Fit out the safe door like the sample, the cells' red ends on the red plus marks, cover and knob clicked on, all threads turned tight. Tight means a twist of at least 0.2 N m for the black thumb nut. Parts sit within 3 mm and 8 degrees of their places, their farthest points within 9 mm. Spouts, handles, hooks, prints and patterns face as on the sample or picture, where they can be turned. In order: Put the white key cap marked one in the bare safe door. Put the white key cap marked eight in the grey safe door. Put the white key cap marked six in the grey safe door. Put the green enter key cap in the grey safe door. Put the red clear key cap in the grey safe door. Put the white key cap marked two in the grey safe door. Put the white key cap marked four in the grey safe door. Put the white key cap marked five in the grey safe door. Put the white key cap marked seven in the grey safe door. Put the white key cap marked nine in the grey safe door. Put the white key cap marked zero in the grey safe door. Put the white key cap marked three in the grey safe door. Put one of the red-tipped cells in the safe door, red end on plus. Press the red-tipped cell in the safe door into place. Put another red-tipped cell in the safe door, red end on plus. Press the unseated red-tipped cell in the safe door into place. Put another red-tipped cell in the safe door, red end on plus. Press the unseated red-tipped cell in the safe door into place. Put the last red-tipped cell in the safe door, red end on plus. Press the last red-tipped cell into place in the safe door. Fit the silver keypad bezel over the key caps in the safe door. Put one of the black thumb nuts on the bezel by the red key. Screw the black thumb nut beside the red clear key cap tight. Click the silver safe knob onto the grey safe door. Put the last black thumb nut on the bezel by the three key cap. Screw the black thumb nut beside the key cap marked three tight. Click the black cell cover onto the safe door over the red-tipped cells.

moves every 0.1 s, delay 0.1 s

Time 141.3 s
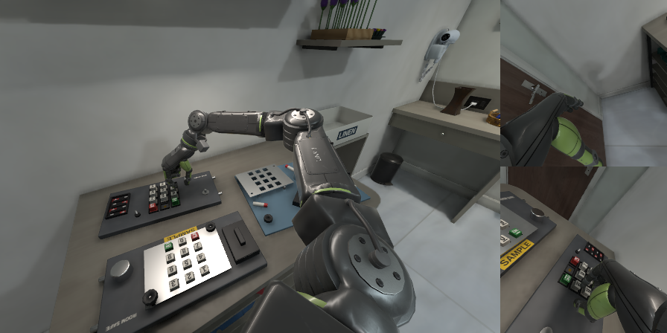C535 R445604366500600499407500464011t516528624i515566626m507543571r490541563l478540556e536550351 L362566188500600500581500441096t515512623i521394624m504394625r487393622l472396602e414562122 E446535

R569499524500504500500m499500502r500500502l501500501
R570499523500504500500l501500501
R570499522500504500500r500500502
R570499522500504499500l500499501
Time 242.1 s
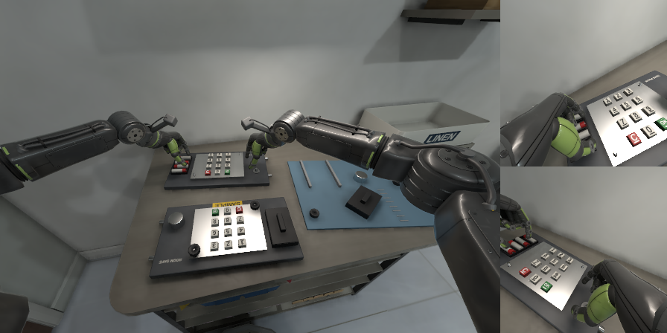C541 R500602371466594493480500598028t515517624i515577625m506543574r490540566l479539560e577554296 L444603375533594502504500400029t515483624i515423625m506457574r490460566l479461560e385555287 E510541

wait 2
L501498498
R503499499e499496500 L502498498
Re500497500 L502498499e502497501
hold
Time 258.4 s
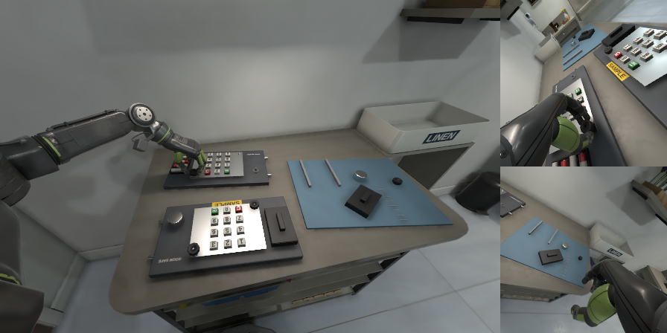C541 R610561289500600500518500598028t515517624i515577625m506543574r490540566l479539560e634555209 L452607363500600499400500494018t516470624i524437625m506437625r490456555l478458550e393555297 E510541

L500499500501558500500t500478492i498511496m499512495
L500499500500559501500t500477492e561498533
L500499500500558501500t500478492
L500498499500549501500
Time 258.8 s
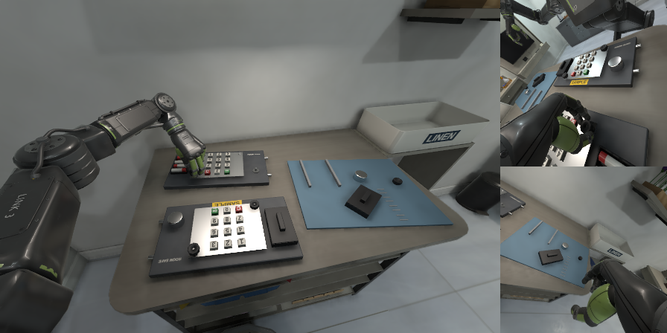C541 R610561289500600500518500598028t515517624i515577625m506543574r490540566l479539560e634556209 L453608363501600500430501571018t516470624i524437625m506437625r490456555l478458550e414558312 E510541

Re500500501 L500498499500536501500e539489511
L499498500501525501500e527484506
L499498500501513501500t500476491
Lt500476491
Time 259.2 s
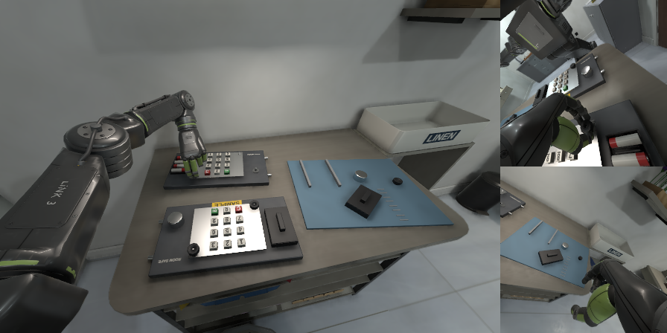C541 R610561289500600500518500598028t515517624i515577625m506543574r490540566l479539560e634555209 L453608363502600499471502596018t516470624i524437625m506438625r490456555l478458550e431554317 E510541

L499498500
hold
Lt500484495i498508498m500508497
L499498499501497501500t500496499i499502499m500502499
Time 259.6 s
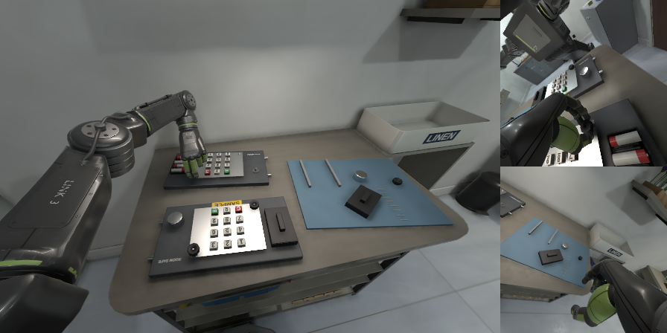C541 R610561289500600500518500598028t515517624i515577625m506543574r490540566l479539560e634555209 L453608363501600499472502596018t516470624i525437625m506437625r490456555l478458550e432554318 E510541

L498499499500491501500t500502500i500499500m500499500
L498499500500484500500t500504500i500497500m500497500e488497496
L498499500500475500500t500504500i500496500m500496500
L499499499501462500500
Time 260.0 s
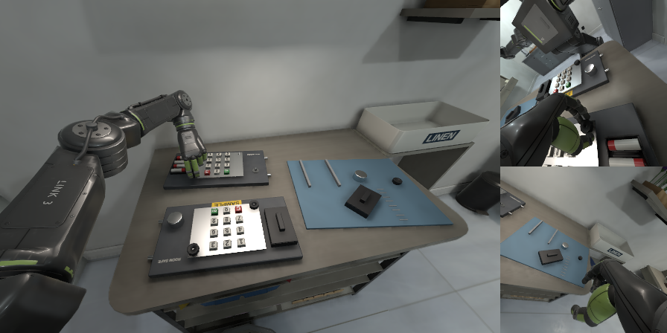C541 R610561289500600500518500598028t515517624i515577625m506543574r490540566l479539560e634555209 L452607363501600499456501590025t516474624i525434625m506434626r490456555l478458550e429553317 E510541

L499500499501450500500e446492479
L498499499500445500500m500499500r500502504l501501504
L498499498500444499500m500499500l500501503
L499499498501444499500t499500500r500502507l501502505e450490464
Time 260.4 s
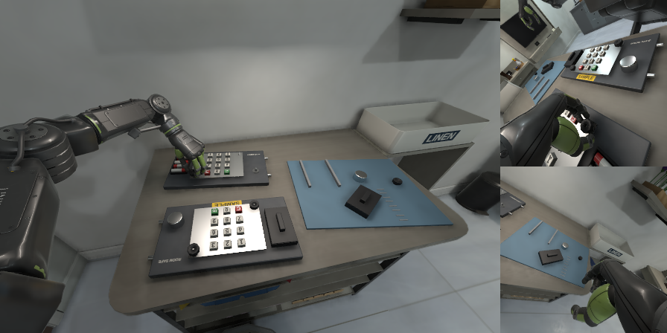C541 R610561289500600500518500598028t515517624i515577625m506543574r490540566l479539560e634556209 L452608363499600499408500538029t516476624i524432625m506432625r490458558l478459552e409550309 E510541

L499499499501446499500i499499500r500501504l500501502
L500499499501451499500r500500504l500500502
L500499499500455500500r500500502l500500502e480485476
L500499499500460500500r500500502
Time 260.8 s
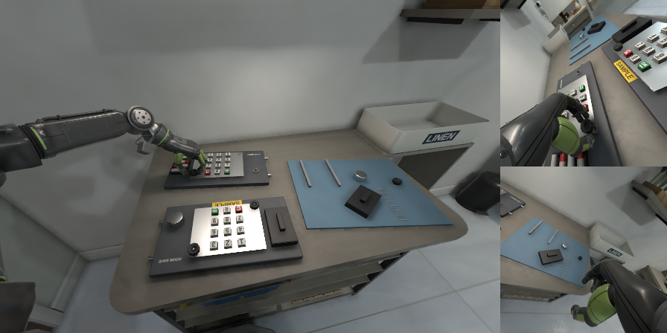C541 R610561289500600500518500598028t515517624i515577625m506543574r490540566l479539560e634556209 L452608363500600500407500464030t515476624i523431625m506431626r490459563l478460556e392546296 E510541

L500499499501466499500r500500502e496479489
L500499499500469499500l501500502
L500499499500470500500r500501501e502485496
L500500499500469500500e501497499
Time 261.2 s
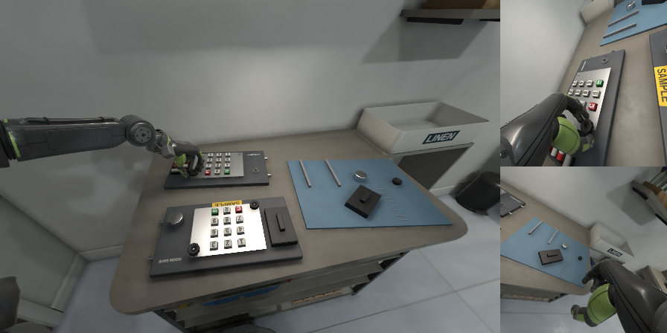C541 R610561289500600500518500598028t515517624i515577625m506543574r490540566l479539560e634556209 L452608363500600500436500423030t515476624i523431625m506431626r490459566l479460558e390538290 E510541

L500500500500468500500l500501501e500505502
L500499500500468500500e502509506
L500499501500464500500e505513511
L500499501500456500500
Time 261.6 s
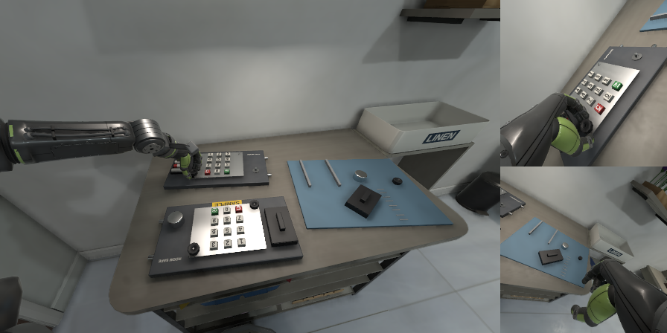C541 R610561289500600500518500598028t515517624i515577625m506543574r490540566l479539560e634555209 L452608363500600500478500402030t515476624i523431625m506431626r490460566l479461560e390538291 E510541

L500499501500449500500
L500499500501446500500
L500500500500444500500
L500499500500444500500e546495529
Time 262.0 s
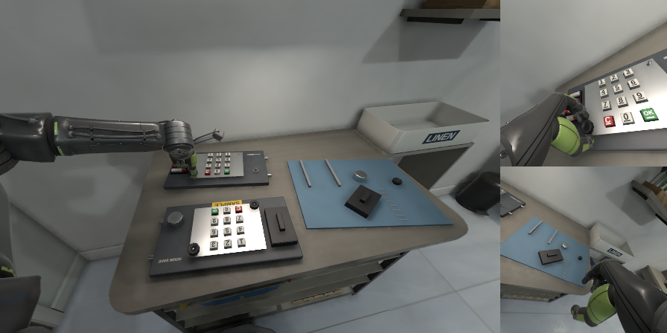C541 R610561289500600500518500598028t515517624i515577625m506543574r490540566l479539560e634555209 L452608363500600501551500414030t515476624i523431625m506431626r490460566l479461560e399539300 E510541

L500499500499444501500
L499500500499444501500e545499522
L499500499500448500500
L500498499500458500500
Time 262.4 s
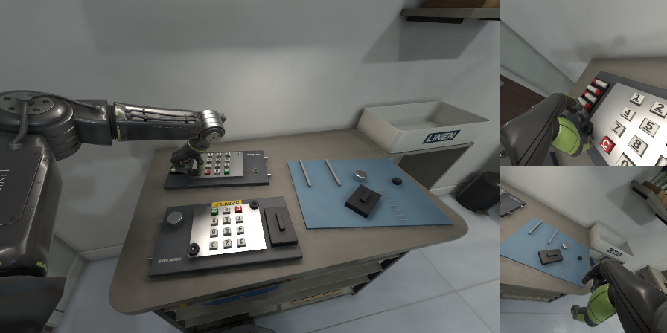C541 R610561289500600500518500598028t515517624i515577625m506543574r490540566l479539560e634556209 L452608363500600500598500478030t515476624i523431625m506431626r490460566l479461560e418539311 E510541

L499499499499471500500
L499499500500486500500
L499500499500496500500
L499499499
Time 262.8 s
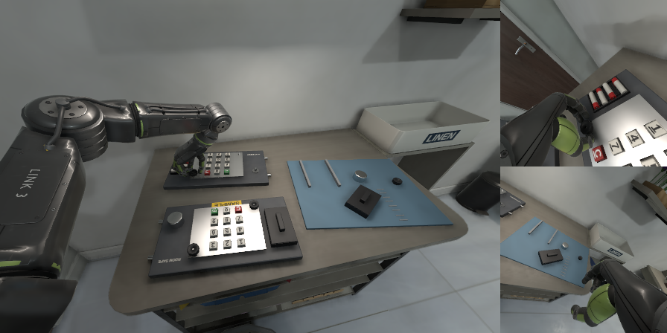C541 R610561289500600500518500598028t515517624i515577625m506543574r490540566l479539560e634556209 L452608363500600500599500514030t515476624i523431625m506431626r490460566l479461560e426541315 E510541

hold
L499499500500501500500t500495500i500504500m500505500
L499499499501504500500
L499499499501505500500m500505499e498495498
L499499499500503499500t500501500i500504501m500503500
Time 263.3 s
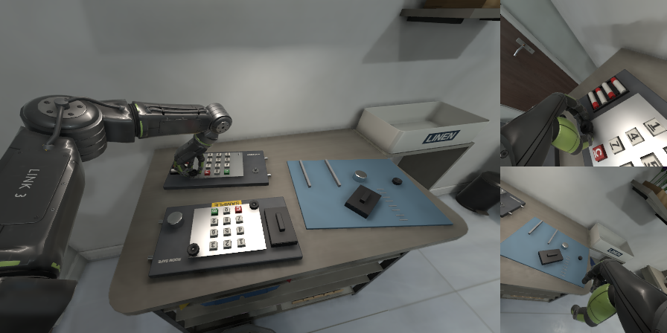C541 R610561289500600500518500598028t515517624i515577625m506543574r490540566l479539560e634556209 L452608363500600500599500510023t515473624i523434625m506435626r490460566l479461560e426541314 E510541

L499499499500505500500t501491497i500503499m500505498r500500499
L499499499500513500500t502477493i499509497m500510496r500500497l501499498
L499499499500525500500t503471490i498511496m500513494
L498499499500540500500t501477492i498510497m500511495r500500497l501500497
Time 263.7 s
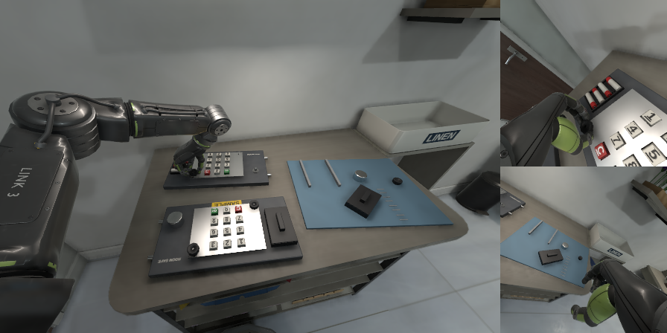C541 R610561289500600500518500598028t515517624i515577625m506543574r490540566l479539560e634555209 L452608363500600500600500496019t516470624i524436625m506437625r490460564l479461558e424540314 E510541

L498499500500550499500t501477492m500512495r500500497l500500497e465490482
L498499500500554499500t501474490i499512496m499513494r500500497
L498499500500555500500t502471488i498514495m499515493r500500497l500500498
L499499500500556500500t502468486i498515495m499516493r500500497l500499498e456503472
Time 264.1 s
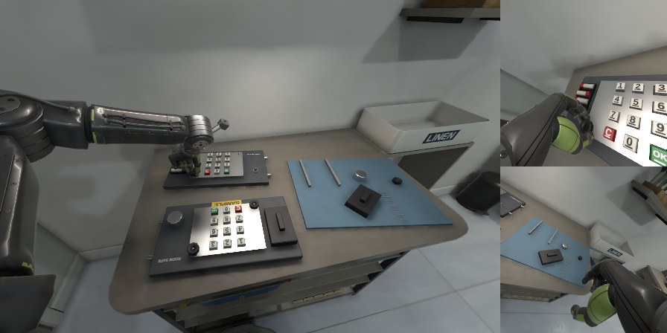C541 R610561289500600500518500598028t515517624i515577625m506543574r490540566l479539560e634555209 L452607363500600500571500430018t516470624i524436625m506437625r491460560l479461555e410536307 E510541

L499499499500555499500l500499498
L499499499501553499500r499499498l500499498e461519471
L499499500501550499500t501471488m501515493l500499498
L499499500500544499500t501473489i498514495m501514494r500499499
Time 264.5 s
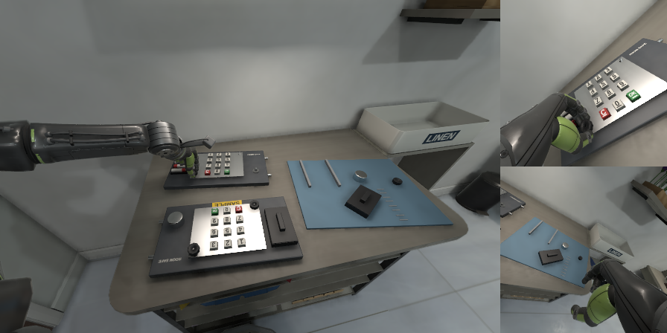C541 R610561289500600500518500598028t515517624i515577625m506543574r490540566l479539560e634555209 L452608363500600500499500400017t516469624i524436625m505437625r490460558l479459552e393541295 E510541

L500499500500539500500t500478492i498511496m501512495r500499499
L500499500500536500500l500499499
L500499500500535500500t498485496i499507498m500508497r500499499
L500499499501535500500t498486496i499506498m500507497r500498499
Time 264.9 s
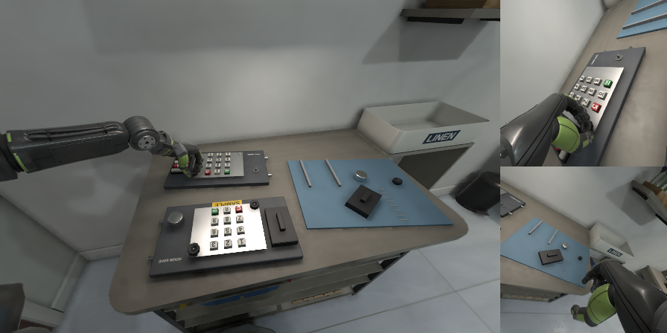C541 R610561289500600500518500598028t515517624i515577625m506543574r490540566l479539560e634555209 L452608363500600499445499416018t516470624i524436625m506437625r490459556l478458551e387545290 E510541

L500499499501535500500e501519505
L500499500500538500500t500484495m500508497e506526511
L500499500500543499500t500481494i499508498m500510496e513527518
L500499499500547499500t501478492i499510497m499511495
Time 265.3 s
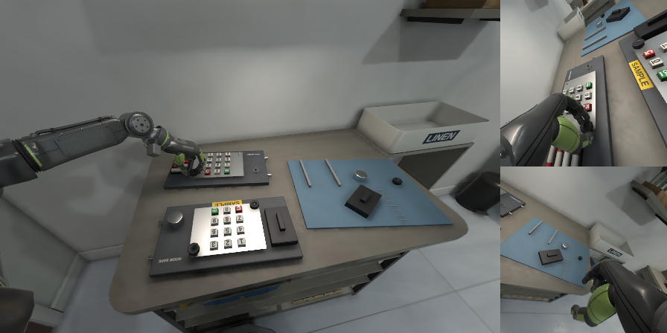C541 R610561289500600500518500598028t515517624i515577625m506543574r490540566l479539560e634555209 L452608363500600500410499457019t515470624i524436625m506436625r490457556l478458551e388553292 E510541

L500499499500551500500t502473489i498512496m499514494
L500499500500554500500t501478492i498510497m500512495
L501499499500556500500t501477492i498511497e549501535
L500499499501556500500t501474490i498513496m500514494
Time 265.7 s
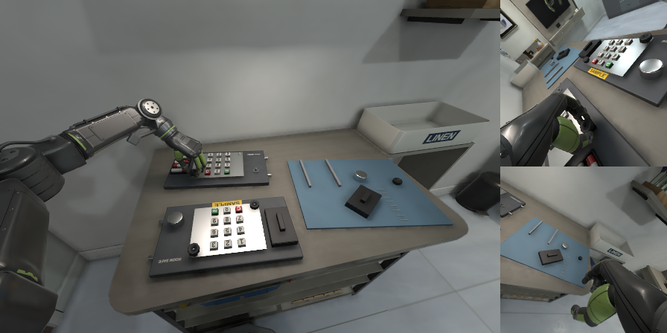C541 R610561289500600500518500598028t515517624i515577625m506543574r490540566l479539560e634555209 L452608363501600499405501531018t515470624i524436625m506436625r490457556l478458551e400559304 E510541

L500498499501556501500t502471488i498513495m499515493e558495529
L500498499500551501500t502472489
Re500501499 L500498499500540501500t502473489i498512496m499514494e544489514
L500498499501530501500t501474490i498511497m500513495e532484509
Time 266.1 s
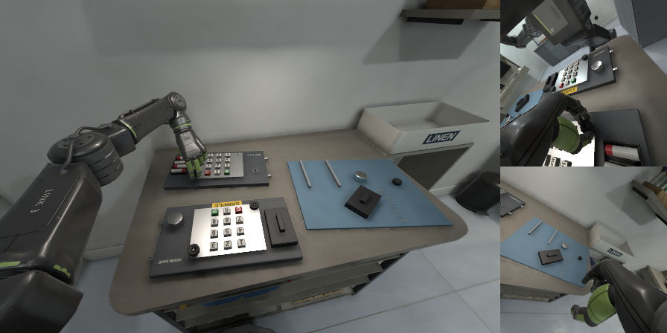C541 R610562289500600500518500598028t515517624i515577625m506543574r490540566l479539560e634556208 L452608362502600499453502588018t516470624i524437624m506438625r490457556l478458551e423559315 E510541

L499498499501517502500t501474490m500511495
Lt500476491e509493502
L498498499500501501500t500478492i498510497m500510496
L499498499501501501500t500479493i498508497m500509496
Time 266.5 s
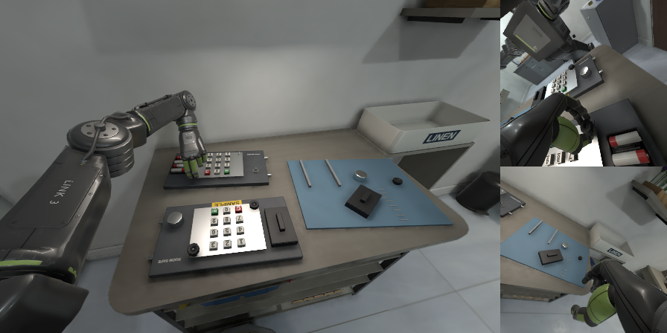C541 R610561289500600500518500598028t515517624i515577625m506543574r490540566l479539560e634556209 L453608362501600499472502596018t516470624i524436625m506437625r490457556l478458551e432554317 E510541

Lt499481493
Lt499482494m500508496
Lt499485495i499506498m500507497
L499498499500497500500t500494498i500502499m500503499
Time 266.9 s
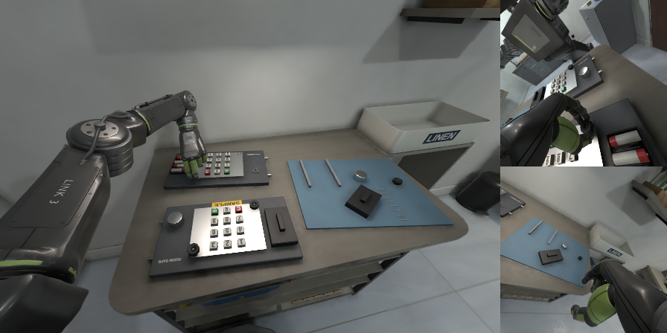C541 R610561289500600500518500598028t515517624i515577625m506543574r490540566l479539560e634555209 L453608363501600499473501596019t516470624i523436625m506437625r490457556l478458551e432553318 E510541

L498499499500493500500t500501500i500499500m500499500
L498499499500487500500t500503500i500497500m500497500
L498499500500479500500t500504500i500495500m500496500
L498499500500465500500
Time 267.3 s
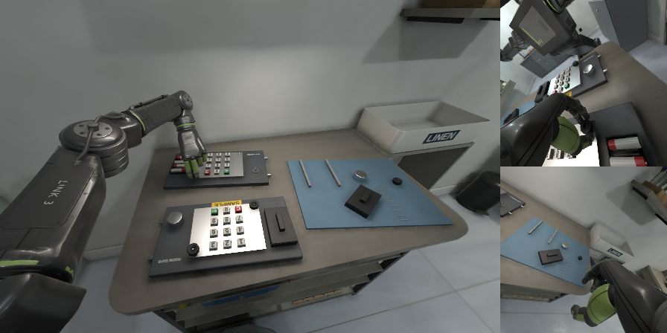C541 R610561289500600500518500598028t515517624i515577625m506543574r490540566l479539560e634556209 L452608363501600499459501591024t515473624i524433625m506434625r490457556l478458551e429553317 E510541

L498500499501452501500t500502500i500499500m500497500r500501501l500501501e448493480
L498499499501446500500r500501502
L499499498500444499500r500502506l500501504e444491468
L499498499500444499500i500500501r500501504l501503505
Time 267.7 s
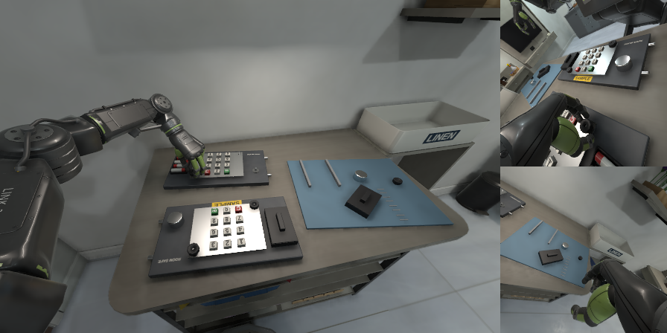C541 R610561289500600500518500598028t515517624i515577625m506543574r490540566l479539560e634555209 L452608363500600500410500544029t515476624i524431625m506431625r490458557l478459552e411551310 E510541

L500498499501444499500m501500500l501502505
L500499499501449499500r500502503l501501504e466489468
L500499498501455499500r500502503
L500499499500459500500r500501503
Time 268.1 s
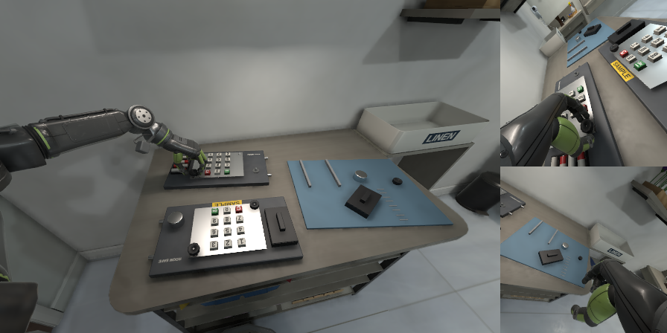C541 R610561289500600500518500598028t515517624i515577625m506543574r490540566l479539560e634555209 L452608363500600499405500468030t515476624i524431626m507431625r490460563l479461558e393547296 E510541

L500499499500464500500l500500501e493482487
L500499499501468500500r500499501
L500499499500470500500r500499501
L501500499500469499500r500499501e502492499
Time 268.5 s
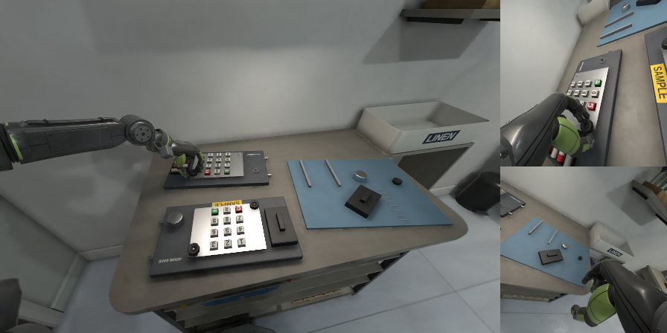C541 R610561289500600500518500598028t515517624i515577625m506543574r490540566l479539560e634555209 L452608363499600500434499425030t515476624i524431626m507431625r490460565l479461559e389540290 E510541

L501500500500468499500e500503501
L500500500500467500500e501511505
L499499501500465500500
L499499501500459500500
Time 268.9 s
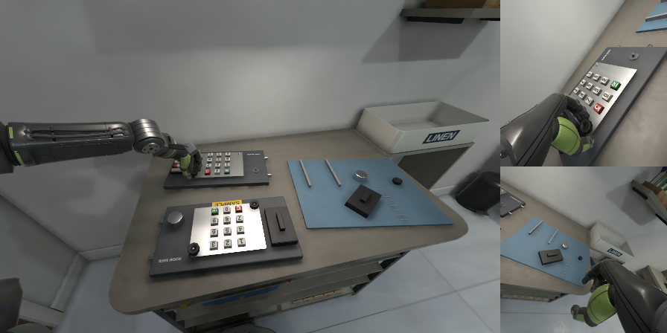C541 R610561289500600500518500598028t515517624i515577625m506543574r490540566l479539560e634555209 L452608363500600500475500403030t515476624i524431626m507431625r491460565l479461559e389540291 E510541

L500498501500454500500
L501499500500449500500
L500500500500446501500e541490530
L500499500500444501500
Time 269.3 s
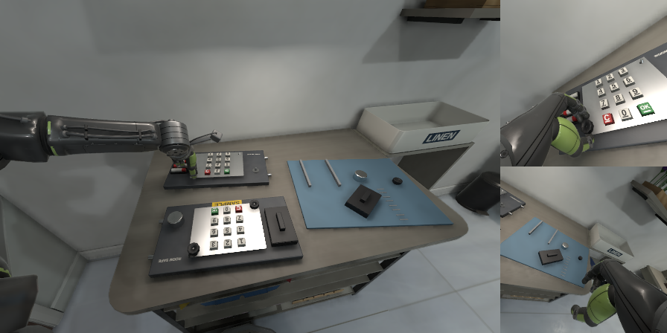C541 R610561289500600500518500598028t515517624i515577625m506543574r490540566l479539560e634555209 L452608363501600500543500410030t515476624i524431626m507431625r491460566l479461559e398538299 E510541

L499499500500443500500e546497527
L499500500499443500500
L500500500499445500500
L500500499499453500500
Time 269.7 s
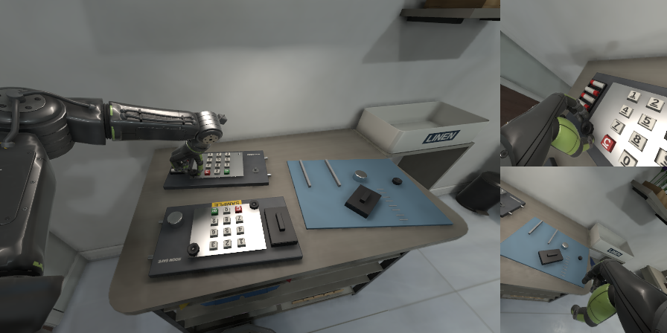C541 R610561289500600500518500598028t515517624i515577625m506543574r490540566l479539560e634555209 L452608363500600500596500471030t515476624i524431626m507431625r491460566l479461559e416537310 E510541

L499499499500463500500e524507510
L499499499500478500500
L499499499500492500500
hold
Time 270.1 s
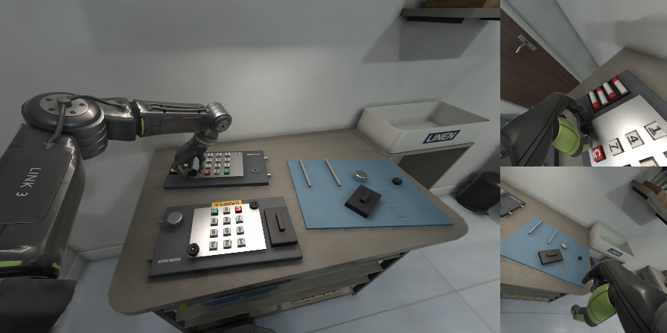C541 R610561289500600500518500598028t515517624i515577625m506543574r490540566l479539560e634555209 L452608363500600500599500516030t515476624i524431626m507431625r491460566l479461559e427540315 E510541

hold
L499499499500503500500t500497501i500505500m500504500
L499499499500505500500t500496501i500506500m500505500
L499499499500504500500t500495500i500505500m500505500
